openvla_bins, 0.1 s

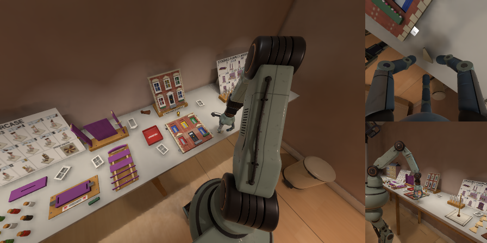R 279 49 845, 0 63 78, 74 -52 42, 49, tips 0 -32 147, 28 16 146, -29 17 146. Base. Camera 745, 0 -63 -78

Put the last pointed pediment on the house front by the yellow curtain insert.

128 133 134 128 128 128 74 128 130 128 127 127 128 129 128 128 128 128 128
